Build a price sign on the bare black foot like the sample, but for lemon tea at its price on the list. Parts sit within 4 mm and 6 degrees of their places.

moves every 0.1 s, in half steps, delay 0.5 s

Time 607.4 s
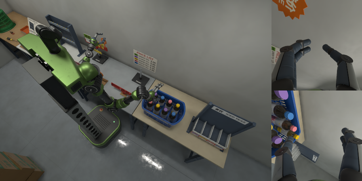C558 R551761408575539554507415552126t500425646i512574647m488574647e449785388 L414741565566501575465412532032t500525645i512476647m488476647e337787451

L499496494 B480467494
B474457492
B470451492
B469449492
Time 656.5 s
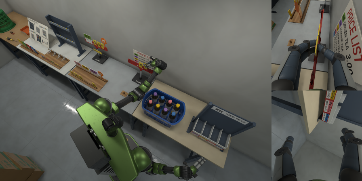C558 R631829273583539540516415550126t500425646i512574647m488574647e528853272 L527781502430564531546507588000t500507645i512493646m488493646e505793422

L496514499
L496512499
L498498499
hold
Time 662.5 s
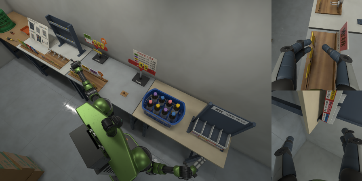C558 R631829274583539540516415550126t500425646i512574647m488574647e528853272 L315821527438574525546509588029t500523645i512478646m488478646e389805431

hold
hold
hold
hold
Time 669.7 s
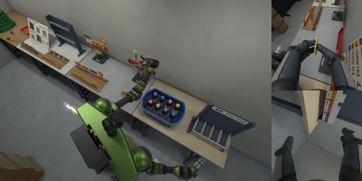C558 R631829274583539540516415550126t500425646i512574647m488574647e528853272 L508772492423561518533515593000t500506645i512491646m488492646e502795423

L559508513510516498500
L541506516510512498500t500487494i500512495m500513494
L524506512
hold
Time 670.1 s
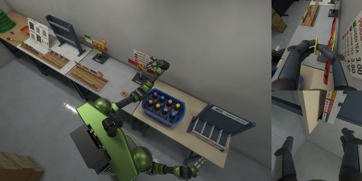C558 R631829273583539540516415550126t500425646i512574647m488574647e528853272 L530771488424560523538513592000t500506645i512491646m488492646e511786417

L502500504
hold
hold
hold
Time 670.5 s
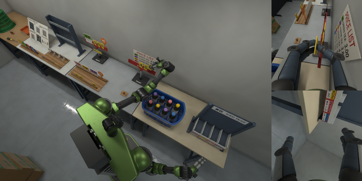C558 R631829273583539540516415550126t500425646i512574647m488574647e528853272 L540772490426559532545508589000t500506645i512491646m488492646e513784415

hold
hold
L496500499
L493500499
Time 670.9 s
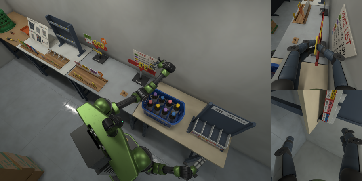C558 R631829273583539540516415550126t500425646i512574647m488574647e528853272 L542772491427559534546506588000t500506645i512491646m488492646e514783415

hold
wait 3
L496502502499500502500
L496504505495500503500
L495508506
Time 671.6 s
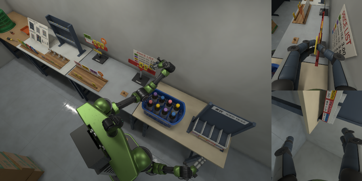C558 R631829273583539540516415550126t500425646i512574647m488574647e528853272 L541772491427559534546506588000t500506645i512491646m488492646e513784415

L496508505496500502500
L499508504
L502506507
L504504508
L502504507
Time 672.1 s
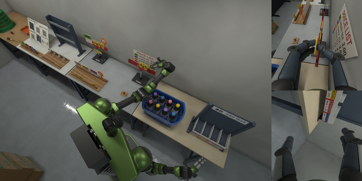C558 R631829273583539540516415550126t500425646i512574647m488574647e528853272 L541773492426559533546509588000t500506645i512491646m488492646e513783416

L502506504
L502508501
L503510497
L501512496498500499500
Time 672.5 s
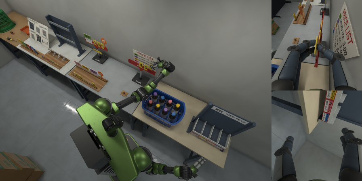C558 R631829273583539540516415550126t500425646i512574647m488574647e528853272 L541774493426559532546510588000t500506645i512491646m488492646e513782416

L497512497
L493510499497500495500
L489508504495500491500
L486506504492500488500
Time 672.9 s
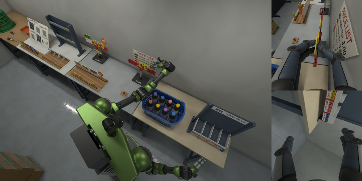C558 R631829273583539540516415550126t500425646i512574647m488574647e528853272 L542776494426559532546510588000t500506645i512491646m488492646e513782416

L486508504490500487500
L486508504492500488500
L487510503493500489500
L489510504493500489500
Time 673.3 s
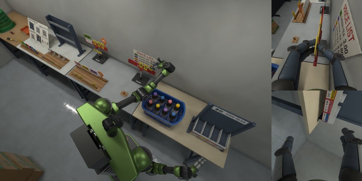C558 R631829273583539540516415550126t500425646i512574647m488574647e528853272 L542778493427561531546510588000t500506645i512491646m488492646e513784416

L489510504495500491500
L492510504
L493512502498500496500
L496512499
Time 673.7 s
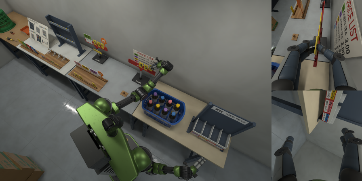C558 R631829273583539540516415550126t500425646i512574647m488574647e528853272 L540780494432568528547511588000t500506645i512491646m488492646e511784418

L496514499
L497514497
L497514500
L497514500
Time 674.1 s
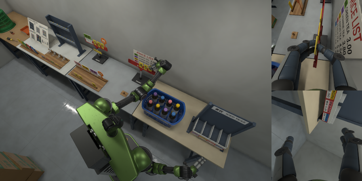C558 R631829273583539540516415550126t500425646i512574647m488574647e528853272 L539782495435571527548511587000t500506645i512491646m488492646e510786419

L497512500
L497514500
L497512500
L497498500
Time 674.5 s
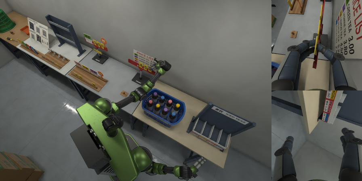C558 R631829273583539540516415550126t500425646i512574647m488574647e528853272 L539784495435571526548511587000t500506645i512491646m488492646e509788419

hold
hold
hold
hold
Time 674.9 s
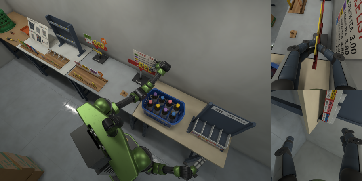C558 R631829273583539540516415550126t500425646i512574647m488574647e528853272 L539786495435571527548511587000t500506645i512491646m488492646e509789419

hold
L498498499t500489495i500510495m500511495
Lt500495498i500504498m500505498
L498496499t500501500i500499500m500499500
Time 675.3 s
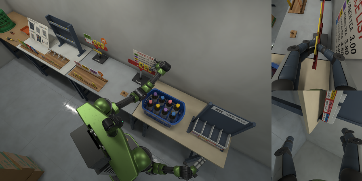C558 R631829274583539540516415550126t500425646i512574647m488574647e528853272 L539786495435571526548511587000t500506645i512491646m488492646e509789419

L497492497t500502500i500498500m500498500
L496476499t500503500i500497500m500497500
L496460499t500504500i500496500m500496500
L492438501t500512500i500490500m500490500
L480424502t500513500i500490500m500489500
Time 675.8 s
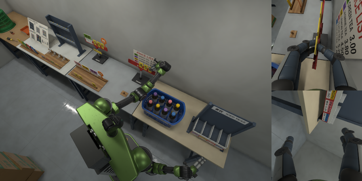C558 R631829273583539540516415550126t500425646i512574647m488574647e528853272 L539786495435571526548511587000t500507645i512491646m488492646e509789419

L452422504502498501500t500511500
L421430507
L390448510
L371466514502498501500
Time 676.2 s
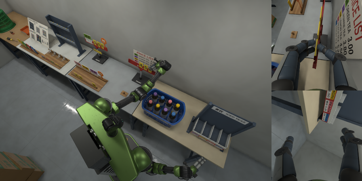C558 R631829273583539540516415550126t500425646i512574647m488574647e528853272 L539780495435571526548511587009t500512645i512486646m488487646e509785420

L361484514
L359498515502498504500
L359512515502498504500
L361522514
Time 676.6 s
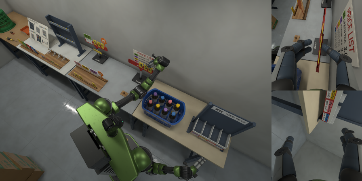C558 R631829273583539540516415550126t500425646i512574647m488574647e528853272 L528768496435571527547510588028t500523645i512478646m488478646e507784423

L361530514502496504500
L362536512
L365538509
L366540508500498503500
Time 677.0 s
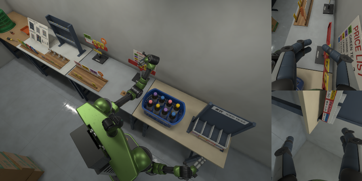C558 R631829274583539540516415550126t500425646i512574647m488574647e528853272 L505767499434570527546510588028t500523645i512478646m488478646e498794428

L364538506
L364536504502500501500
L361532501502500501500
L362532499
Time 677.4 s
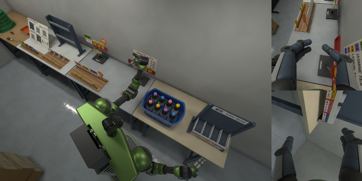C558 R631829274583539540516415550126t500425646i512574647m488574647e528853272 L482773501432569527545510589028t500523645i512478646m488478646e485805432

L362532499502500501500
L364536501
L364540501503502500500
L365544502503502500500
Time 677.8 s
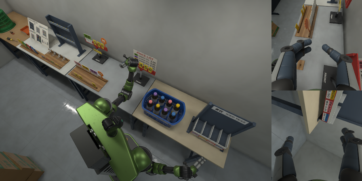C558 R631829274583539540516415550126t500425646i512574647m488574647e528853272 L459779502432568527545510589028t500523645i512478646m488478646e471814433

L371550504
L377556507503502500500
L387558507
L400556507504500501500
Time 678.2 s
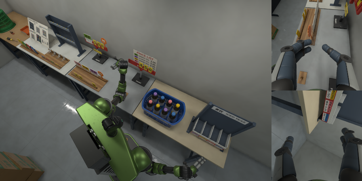C558 R631829274583539540516415550126t500425646i512574647m488574647e528853272 L436785503432567528545509589028t500523645i512478646m488478646e456822433

L415548508
L432540506
L451530506
L466520503
